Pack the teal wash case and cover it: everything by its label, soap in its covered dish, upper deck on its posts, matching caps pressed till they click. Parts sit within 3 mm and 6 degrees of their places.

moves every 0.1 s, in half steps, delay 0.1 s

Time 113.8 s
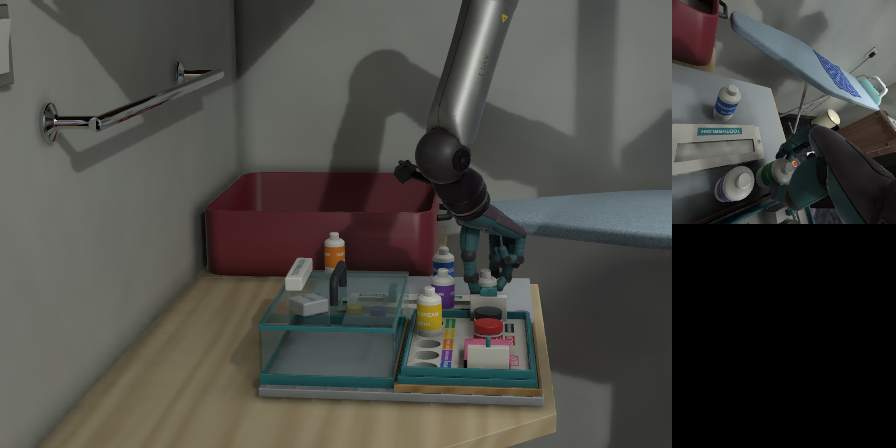C513 R555615654500600500574501567029t515522625i524566626m506567626r490540566l479539560e564481648

Rt500506499i500496499m500498499
Rt501514497i499493498m500497498r500500498l500500498
Rm500498498r500500497l501500497
Rt501511498
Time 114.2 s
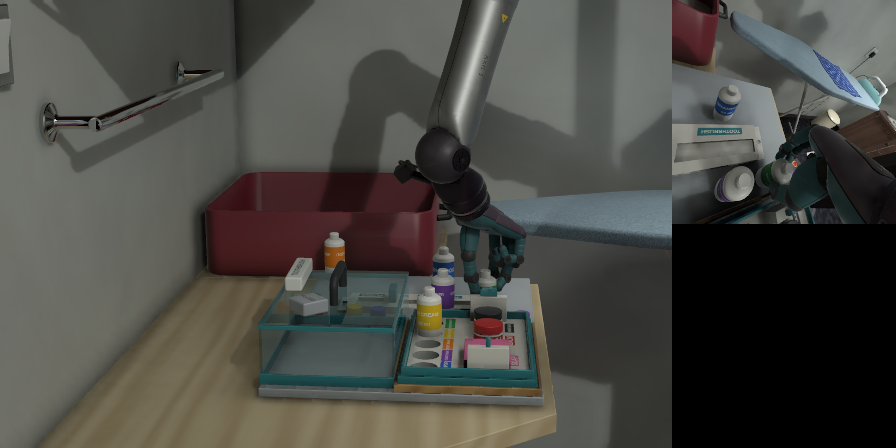C513 R555615654500600500574501567028t515522624i524565625m506565625r490540565l478539559e564481648

Rt501512498i499493498m500495498r500500497l501501497
R502488500t501513498r500500497
R502472500l500500498
R500444498t501513497r500500497l500500498e518454493
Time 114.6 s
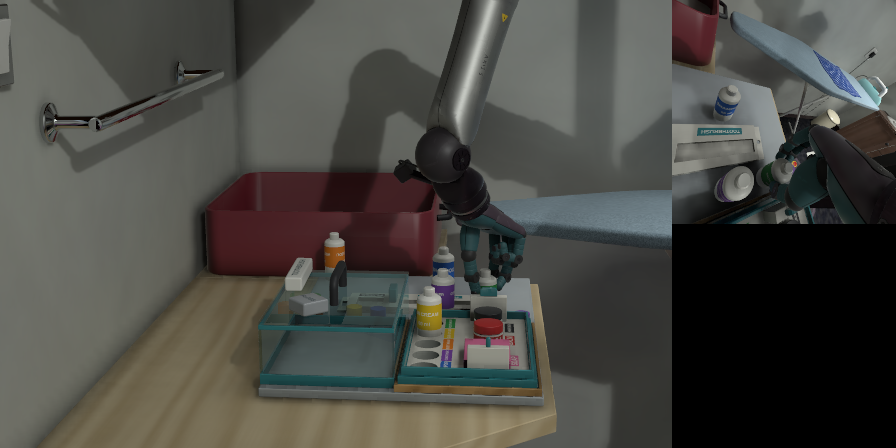C513 R555615654500600500574501567027t515523624i524565625m507565625r490540561l479540555e564481648

R496414496i499492498m499494498l500500498
R481400485500498500500t501515497r500501497l500501498
R459404470500494500500t502516496i499491497m499493497l500501498
R434432455500492500500t502517496i498490497r500501498
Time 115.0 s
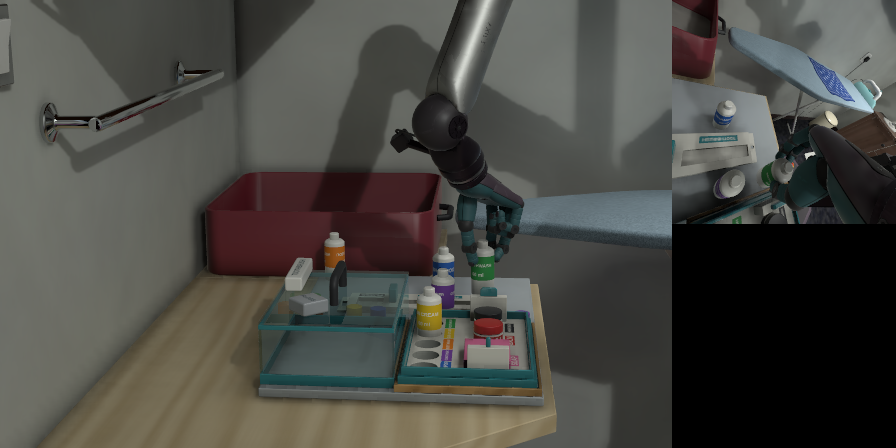C513 R554602653499600500574501567027t515524624i524565625m506565625r490541558l478540553e569472647

R413470442500490500500r500501498l500501498
R409514440500490500500
R419554444500490500500r500501499l500501499
R442570461500492500500
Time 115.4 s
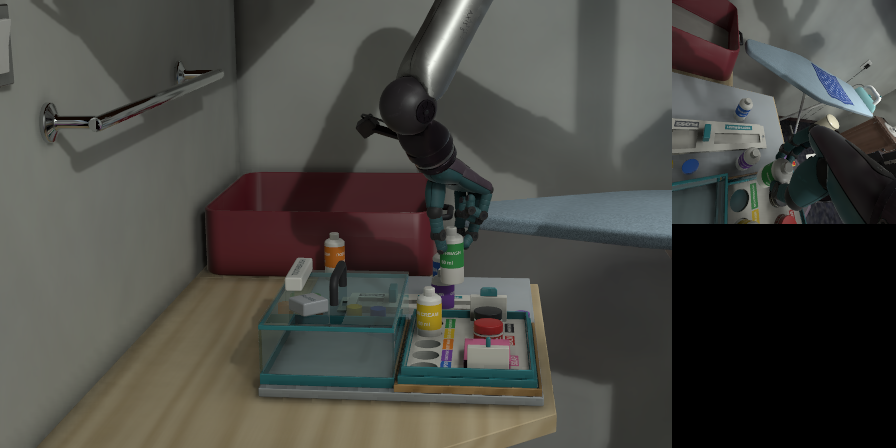C513 R540598644500600500570500571026t515524624i524565625m506565625r490542556l478541551e567471642

R467566477
R486548491
hold
hold
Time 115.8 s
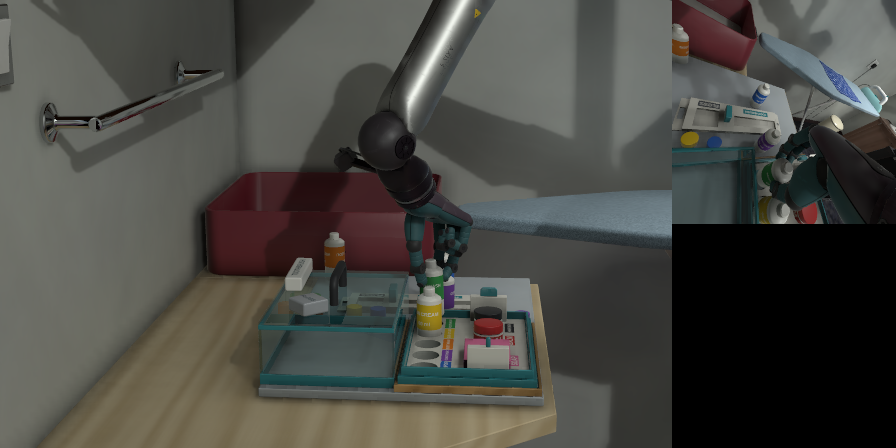C513 R534608640500600500568500573026t515524624i524565625m506565625r490542556l478542551e561482639

R502502500
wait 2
R502500502
R502504502
R502512502
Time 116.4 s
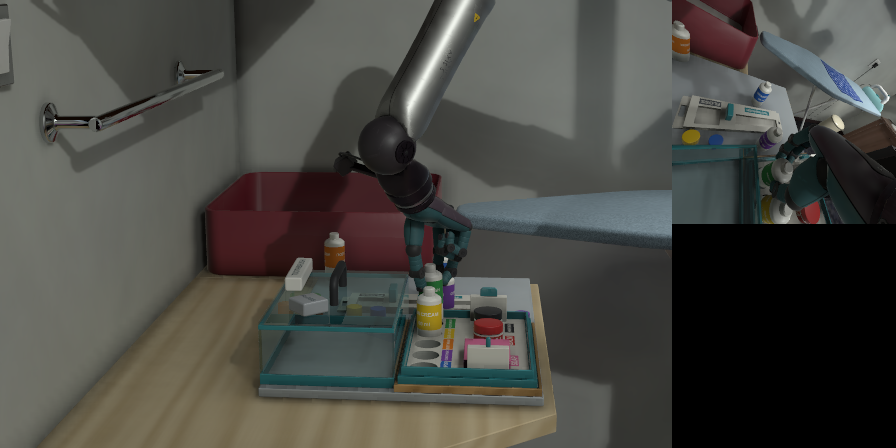C513 R534609640500600500568500573026t515524624i524565625m506565625r490542556l478542551e561483638

R502520502
R502524502
R504524500
R504518500
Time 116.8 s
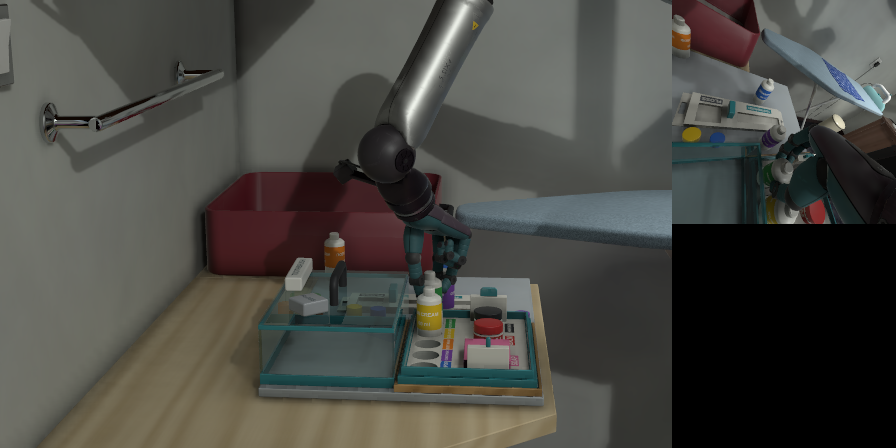C513 R534612640500600500568500573026t515524624i524565625m506565625r490542556l478542551e560486638

hold
hold
hold
Rt501513497i499493498m500495499
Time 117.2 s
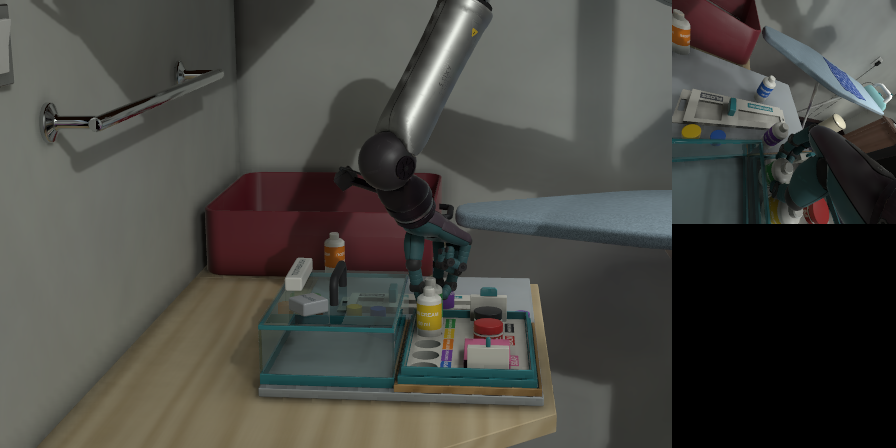C513 R534614640500600500568500573026t515524624i524565625m506565625r490542556l478542551e559488638

R502496502t500504499i500497499m500498499
Rt500499500i500501500m500501500
R502492502t500497500i500503500m500503500e500494492
R502476500t500495500i500505500m500505500
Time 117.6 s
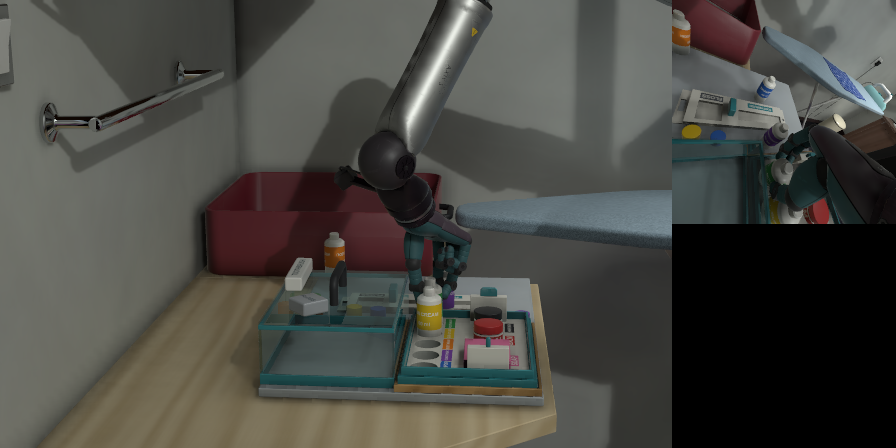C513 R534614640500600500568500573029t515522624i524566625m506566625r490542556l478542551e559488638

R502456502t500494500i500510500m500510500r500500503l500498504
R505426512502496500500t500497500i500508500m500507500r500499504l500499503
R509406528500492500500i500505500r500498508l501498506
R515408559500484500500t500501500i500501500
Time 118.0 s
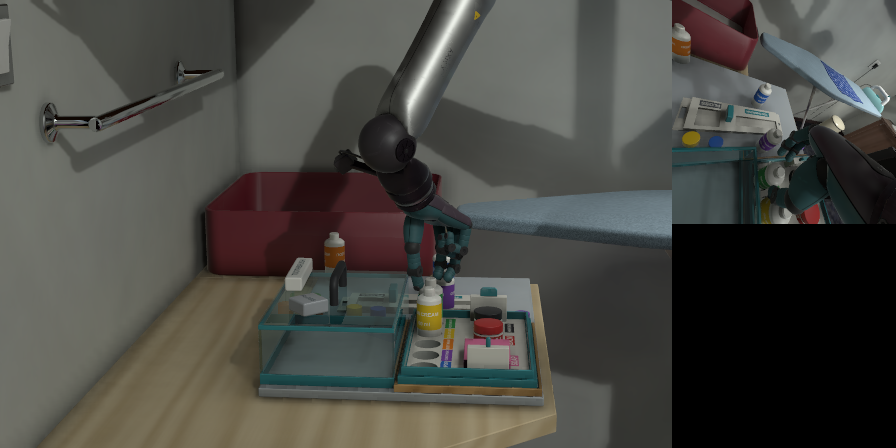C513 R534606641500600500567500574043t515517624i524575625m506575625r490541559l478540554e561483638

R520428591500478500500l500500503
R525458619500470500500m501500500r500500502l500500502
R526484633500466500500r500500502l500500502
R528508637500464500500
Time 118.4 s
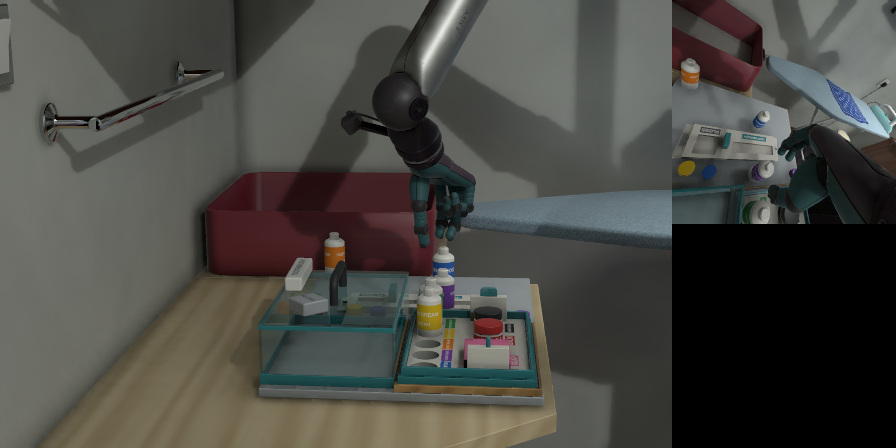C513 R537595655500600500557500582043t515518624i524576625m506575625r490540565l478540558e568470644

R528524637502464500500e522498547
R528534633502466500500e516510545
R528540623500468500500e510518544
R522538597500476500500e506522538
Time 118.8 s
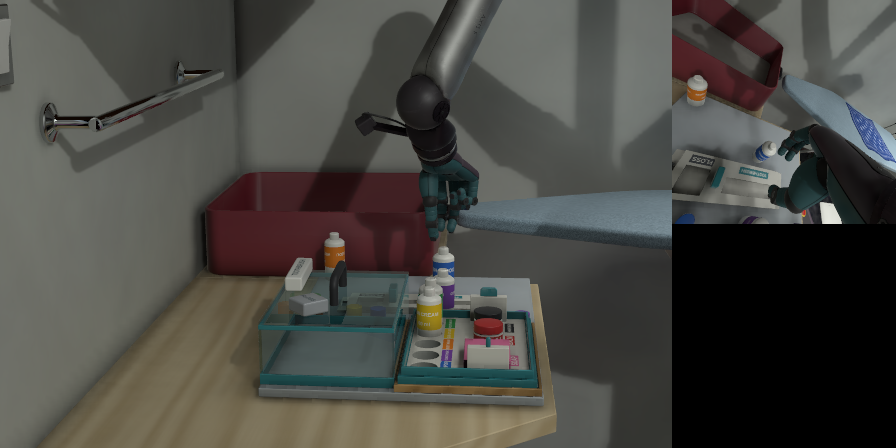C513 R541599677500600500540500592043t515518624i524576625m507575625r490540566l478540559e572469652

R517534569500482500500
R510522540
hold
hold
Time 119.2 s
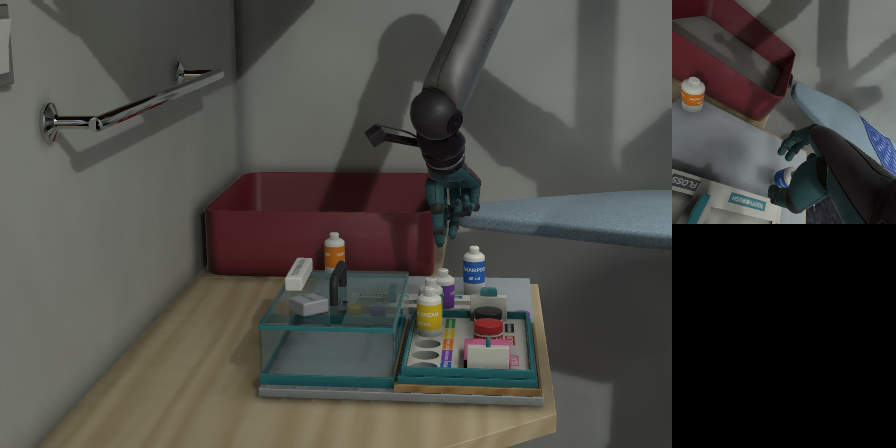C513 R543605688500600500531500595043t515518624i524576625m507575625r490540566l478540559e573472658

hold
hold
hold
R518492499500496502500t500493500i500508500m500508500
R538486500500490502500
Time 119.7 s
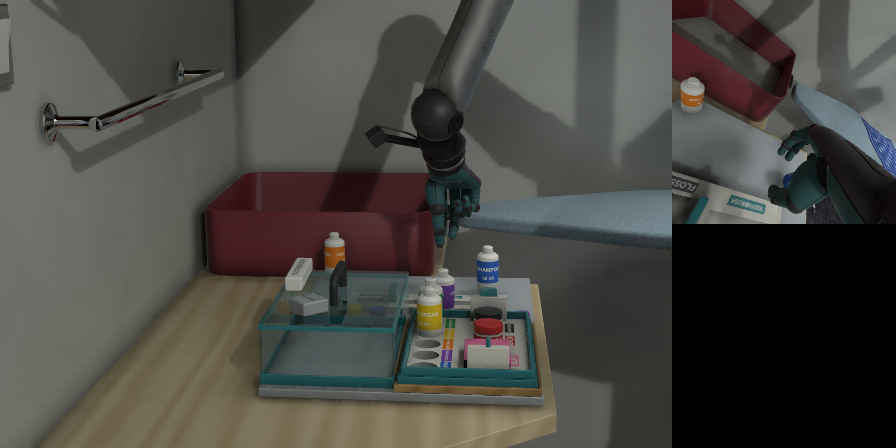C513 R543605689500600500531500595043t515518624i524576625m507575625r490540566l478540559e573473658

R572484501500480502500
R596490502500474500500i500502500
R594502500500476500500
R572510499500482500500
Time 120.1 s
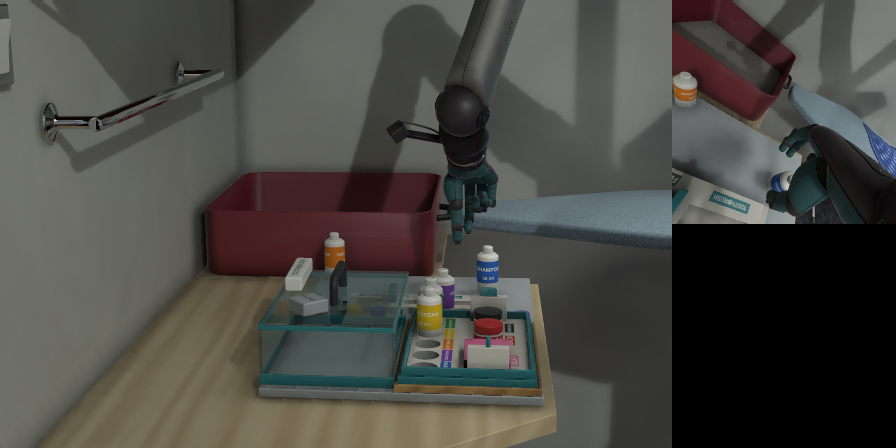C513 R552603689499600500522500597057t514511624i524583625m507583625r490540566l478540559e576467657

R542512498500488500500
hold
hold
hold
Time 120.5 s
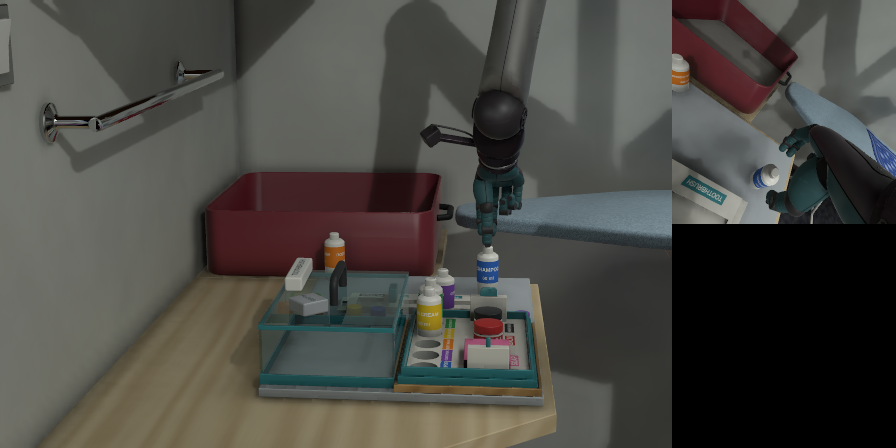C513 R560605689499600500514500599057t515511624i524583625m507583625r490540566l478540559e576467656

hold
hold
R502512502t500506500i500495500m500495500
R502526502
R504540502i500495500m500495500
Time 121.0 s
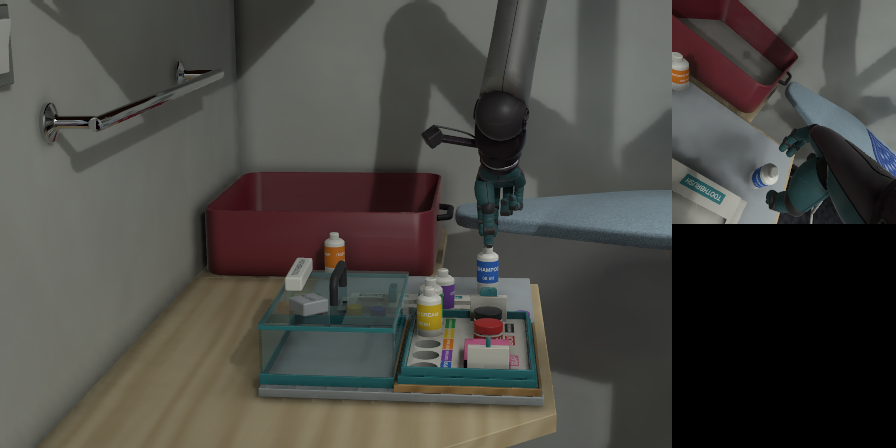C513 R561605689499600500514500599057t515511624i524583625m507583625r490540566l478540559e576467656

R504548500t500504500i500495500m500495500
R502544500t500504500i500495500m500495500
R502536500i500495500m500495500
R502522500t500504500i500495500m500495500
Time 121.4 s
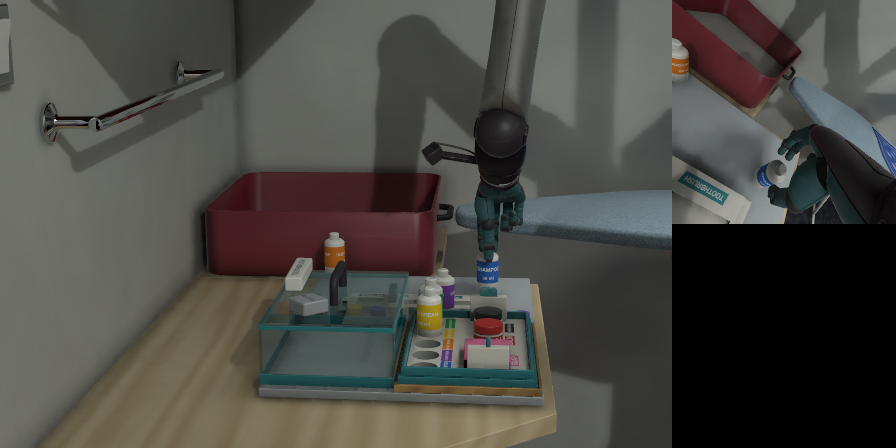C513 R561612689500600500514500599042t515518624i524576626m507575625r490540566l478540559e573473658

Rt500504500i500494500m500495500
R502504500t500504500i500494500m500495500
Rt500504500i500494500m500495500
Rt500505500i500494500m500495500
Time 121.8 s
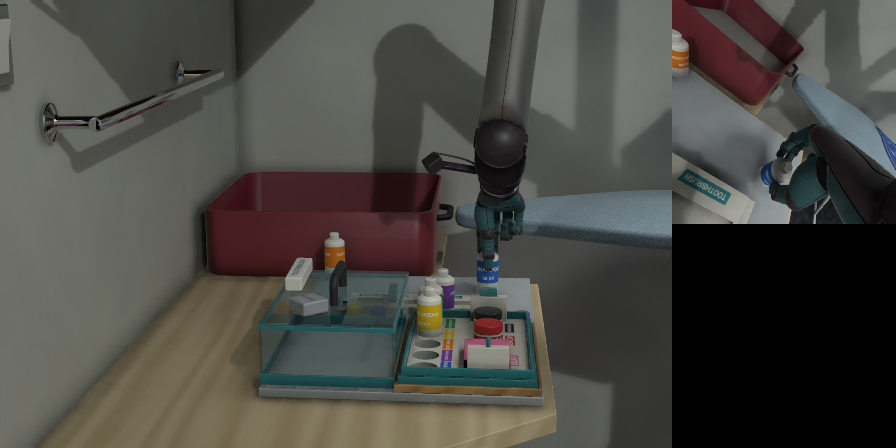C513 R561615689500600500514500599032t515522624i524569626m507569625r490540566l478540559e571476658

Rt501500500i500499500m500495500
Rt501506499i499497499m500498499r500500499
Rt501514497i499494498m499496498r500500497l501500498
Rt501520495i499491498m499494497
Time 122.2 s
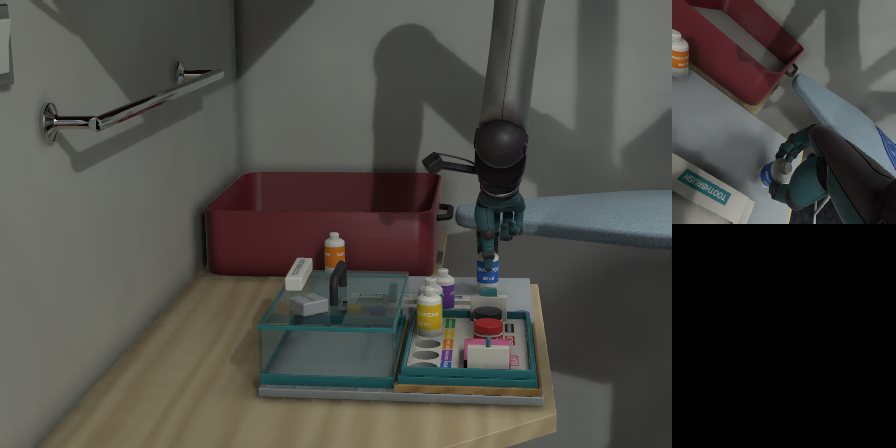C513 R561615689499600500514500599029t515522625i524567626m507566626r490540566l478540559e571476658

Rt501518495r500500497l501500497
R500488496t502518495i499490497m500491497r500500497
R498470490l500500498
R491448468500498500500i498489497r500500497l500500498
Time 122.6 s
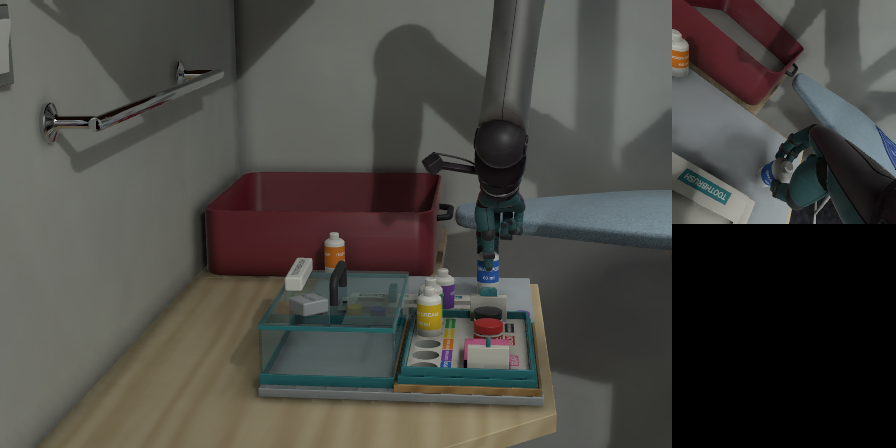C513 R561615689500600500514500599026t514525624i524566626m506566625r491540562l479540556e571476658

R479430439500496500500
R470424407500492500500i498490497r500500497l500501498
R463426388500490500500
R458434376500490500500r499501498l500501498
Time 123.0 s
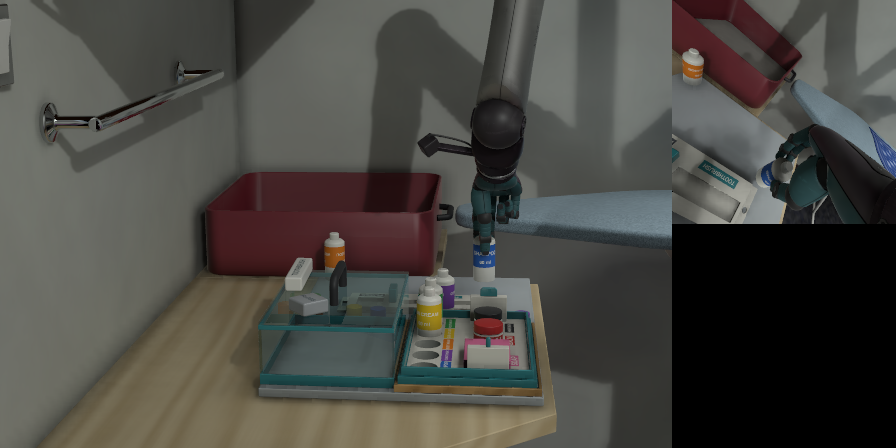C513 R558605681499600500512500599026t514525624i524566626m506566625r491540559l479540554e573467653

R456442370500490500500
R456450366498490498500
R456458364498488498500r500501499l500501499
R454464362498488500500
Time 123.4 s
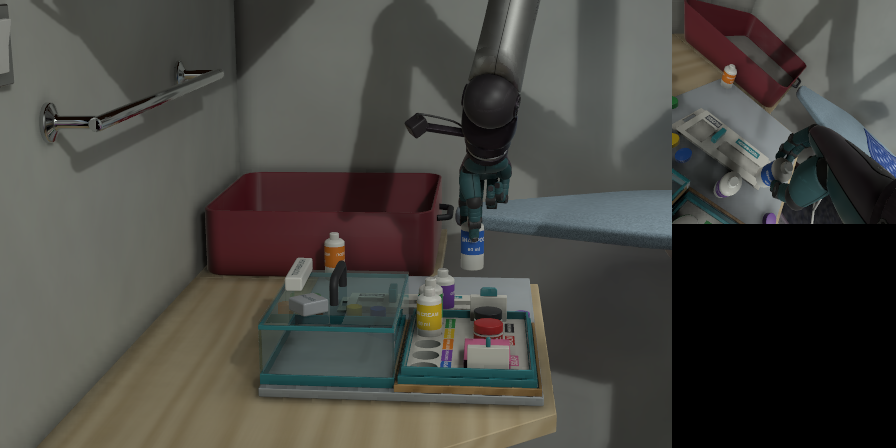C513 R550596660499600501506500600026t514525624i524566625m506566625r490541557l478541552e574459642

R454470362500488500500
R454476360500490500500r500501499l500500499
R454482360500490500500
R454490360498488500500
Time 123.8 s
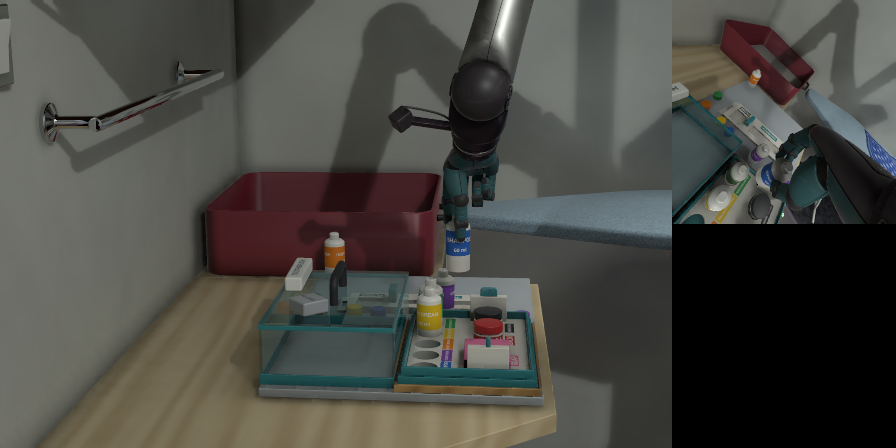C513 R542590638500600500500500600026t514524624i524566625m506566625r490542557l478542551e573458632

R454500360498488500500
R454514362498488500500
R456532364500490500500
R460554378500490500500
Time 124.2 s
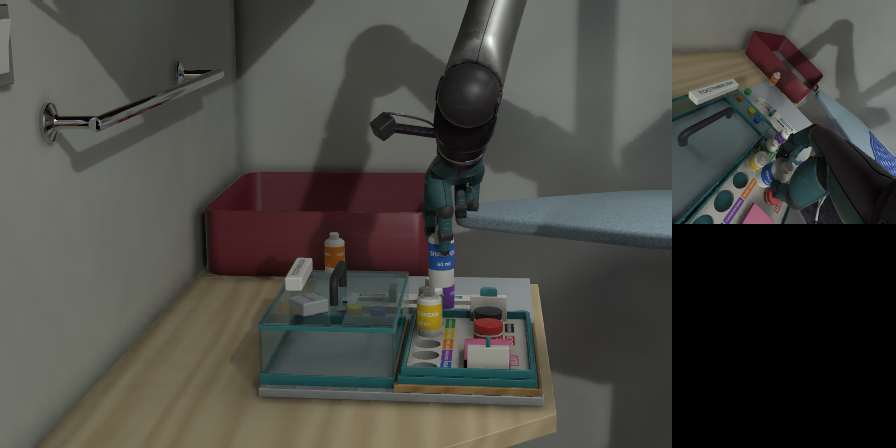C513 R535590618500600500494500600026t514524624i524566625m506566625r490542556l478542551e568463622

R467580399500492500500
R479588429
R488580460498496502500
R497556482
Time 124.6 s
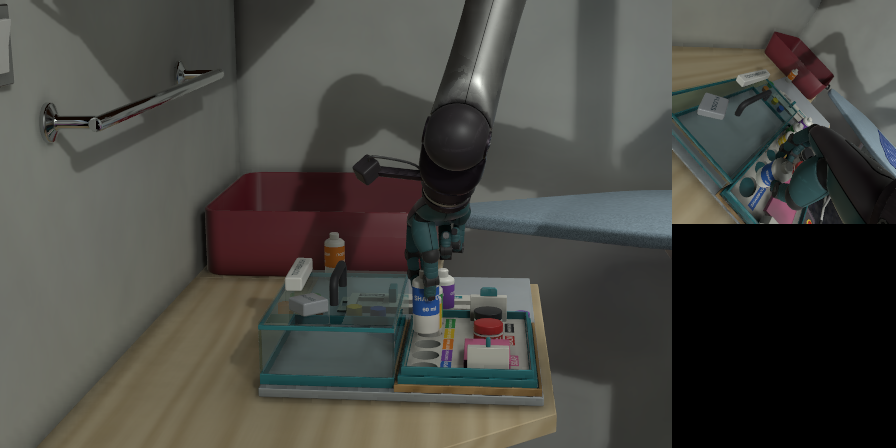C513 R528601598501600500489500599026t514524624i524566625m506566625r490542556l478542551e561476611

R500530496
R502512500
hold
hold
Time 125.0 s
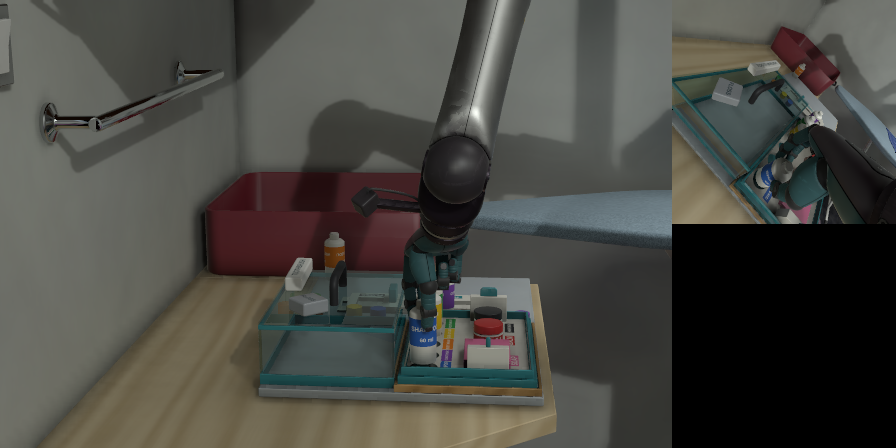C513 R527608595500600500488500599026t514524624i524566625m506566625r490542556l478542551e559482608

hold
R504500500502500502500
R506504498502500504500e501504484
R506512498e499512480
R504520500
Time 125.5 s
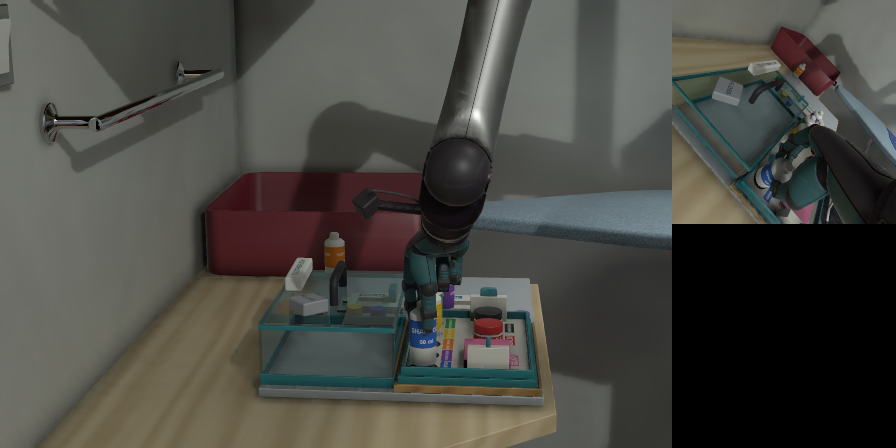C513 R527609595499600500488500599026t514524624i524566625m506566625r490542556l478542551e559483607

R502524502500500502500
R502524502
R502518500
hold
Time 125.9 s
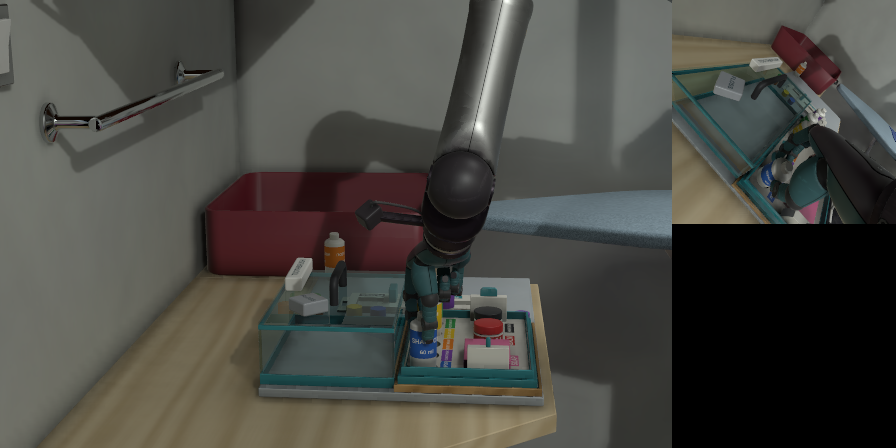C513 R528613595498600501488499599026t514524624i524566625m506566625r490542556l478542551e559485606

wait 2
Rt502514497i499493498m500494498r500501500
R502498502t501505499i500498499m500498499
R502496502t500499500i500501500m500501500r500499500
R502492502t500497500i500503500m500503500r500499500
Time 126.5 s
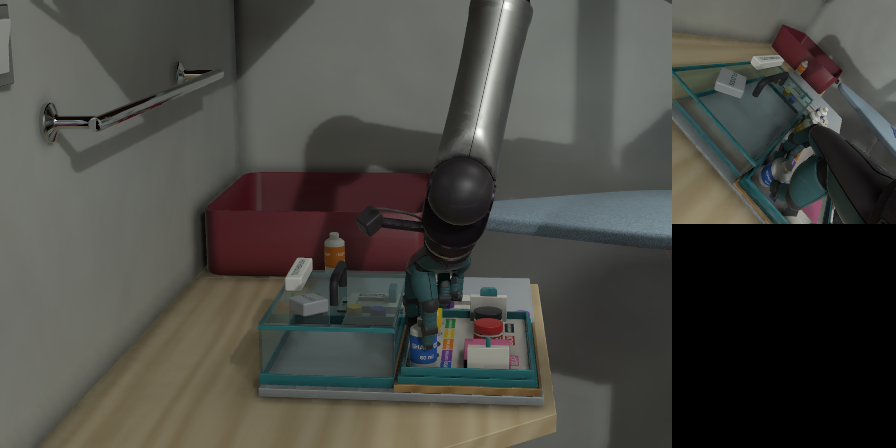C513 R528614595498600501488499599027t515524624i524566625m507566625r490543556l478542551e559487605

R502476500t500495500i500505500m500505500
R504456502t500484500i500518500m500517500r500499504l500499504
R507436514500498502500t500487500i499515500l500499503
R510424534500496504500t500492500i499510500m500511500r500499507l501498506
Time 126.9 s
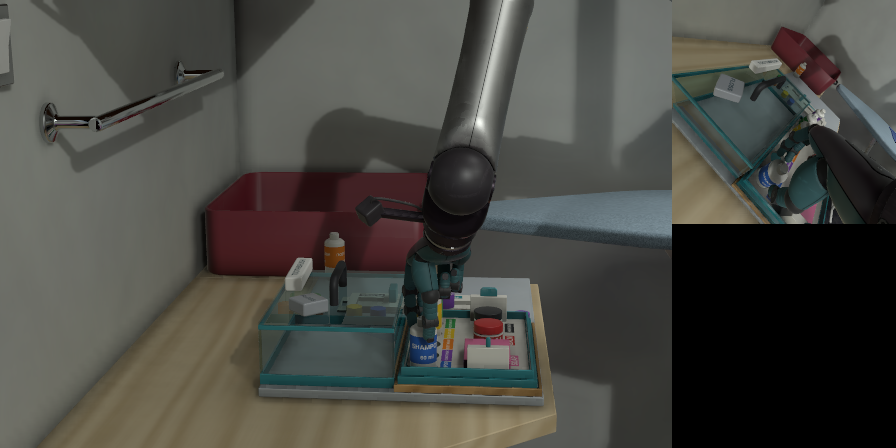C513 R528610595498600501488499599049t514514625i524578626m507577626r490541558l478541552e559484606

R517426567498492508500m500503500l500500503
R523440599499488512500t501501500r500500504l500501503
R530460625497486514500l500500502
R532476637497484516500r500500502l501499503
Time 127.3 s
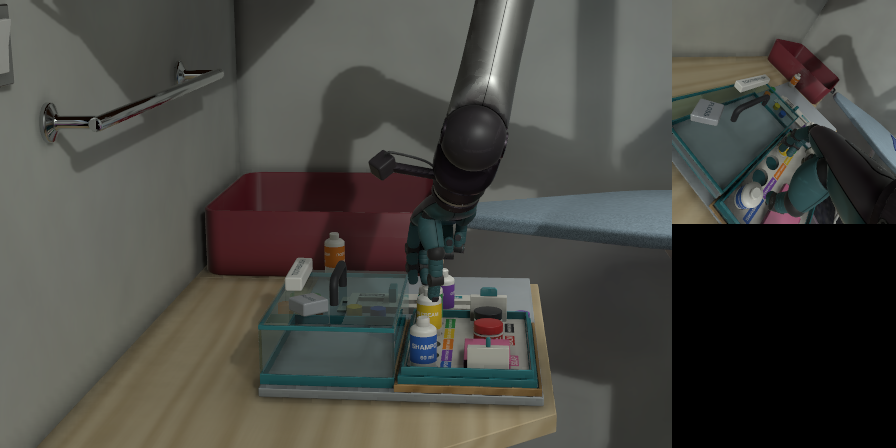C513 R529599606493600500483499599059t515510624i524583626m507584625r490540564l478541557e564472612

R534490641497484516500r500500502
R534500641495482516500
R536508640495482514500
R536514638495482514500
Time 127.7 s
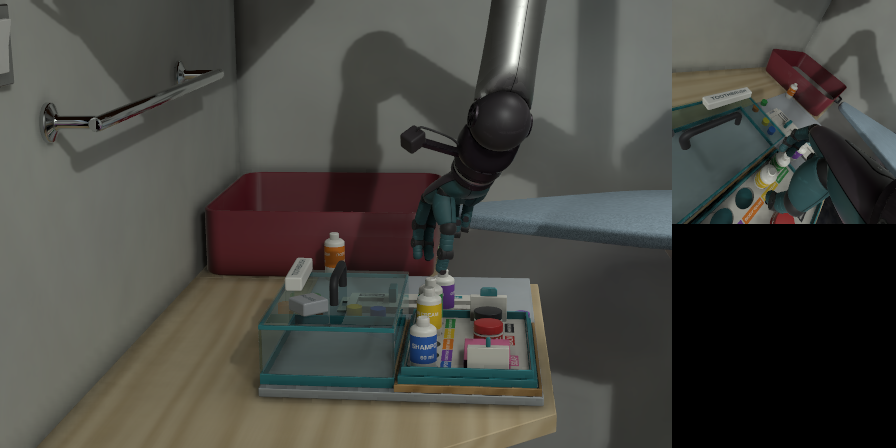C513 R534597629484599496474499596058t515510624i524583626m507584625r490540566l479539559e568463622

R536524634495484514500
R534530625495484514500
R526534597494488510500
R519530567496492508500
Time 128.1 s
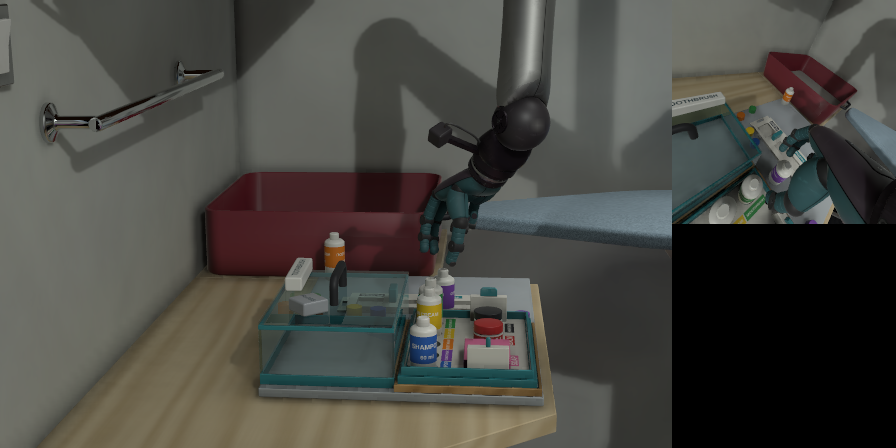C513 R538601650477597492465500594058t515510624i524583626m507584625r490540566l479539559e569465636

R512520536
hold
hold
R502500502
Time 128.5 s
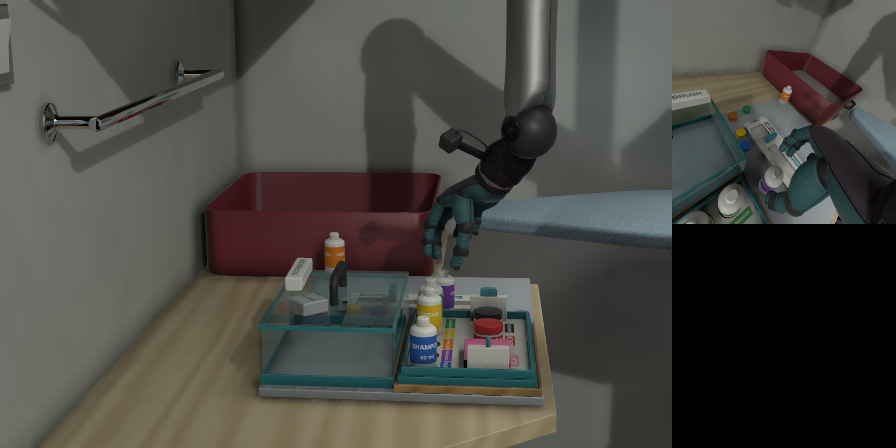C513 R540605656475596490463500593058t515510624i524583626m507584625r490540566l479539559e570469645

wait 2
R502512502t500505500i500495500m500495500
R502526500500498500500
R502542500t500505500m500495500
R502548500t500504500i500495500m500495500
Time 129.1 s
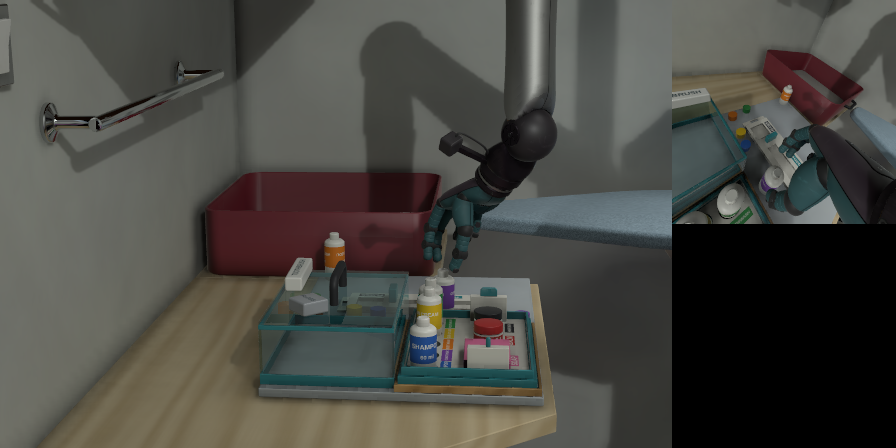C513 R540606656475596490463500593052t515513624i524580626m507580626r490540566l479539559e569471646

R502544502t500504500i500495500m500495500
R502536502t500504500i500495500m500495500
R502522502t500504500i500494500m500494500
Rt500504500i500494500m500494500
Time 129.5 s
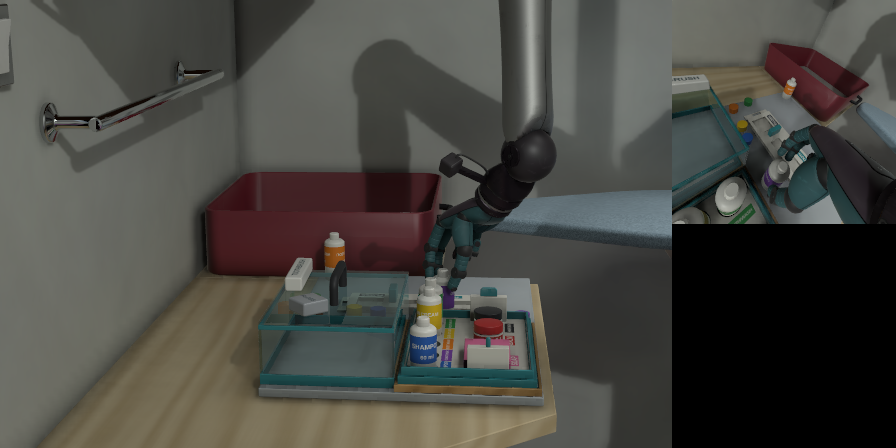C513 R540614656475596490462500593041t515518624i524574626m507574626r490540566l479539559e566478648

Rt499504500i500494500m500494500
Rt499504500i500494500m500494500
Rt500504500i500494500m500494500
Rt500500499i500496500m500499500
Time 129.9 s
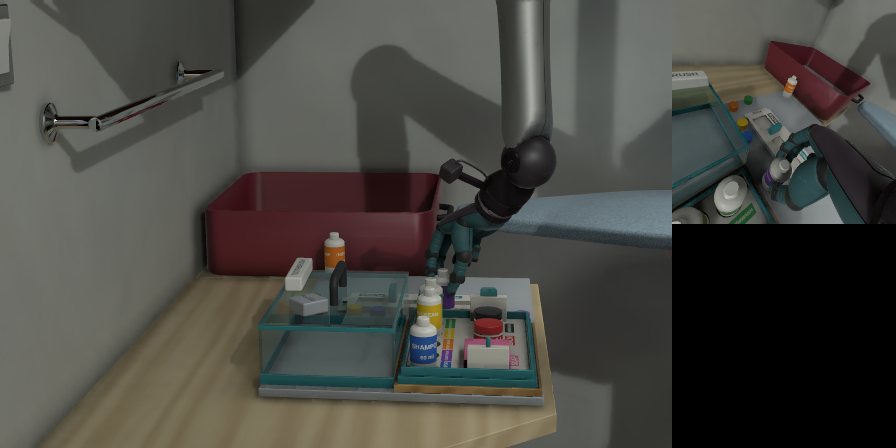C513 R540615656475596490462500593031t515522625i524567626m507568626r490540566l479539559e565480648

Rt501507499i500497499m500497499r500500499
Rt501515497i499495498m499495497r500500497l500500497
Rt502520495i499493497m499493496
Rt501518496r500500497l501500497
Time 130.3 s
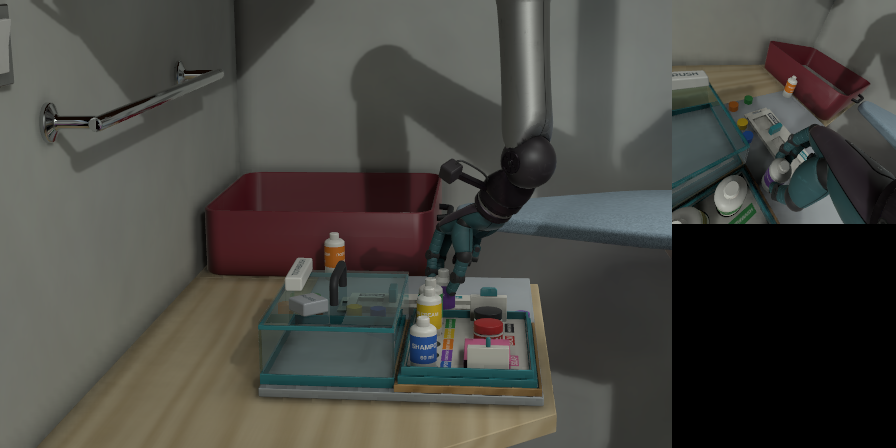C513 R540615656475596490462500592028t515523624i524565626m506566626r490540565l479539559e565480648

R502490500t501518495i499490497m500491497r500500497l501501498
R502474500t501517496l501501498
R502444500r500500497l500500498
R502410500r500500497l500500498
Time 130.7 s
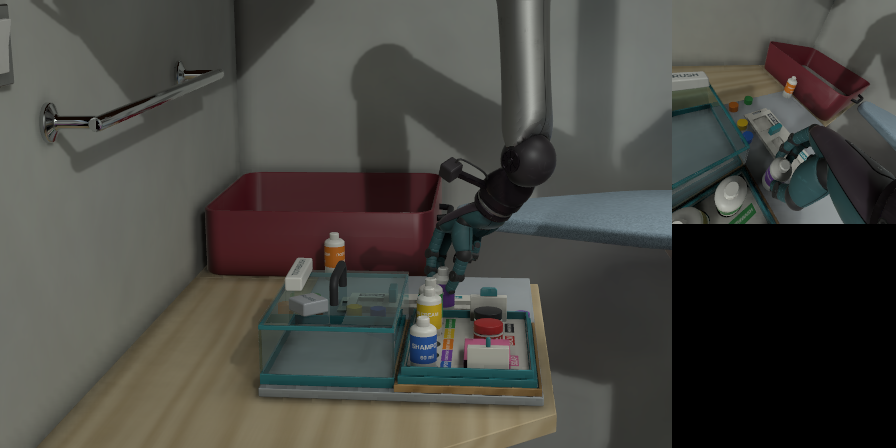C513 R540614656475596490462500592026t515524624i524565625m506566625r490540561l479540555e565478648

R500388490
R497380470i498491498r499501497l500501498
R491392442500498500500
R484414413500496500500
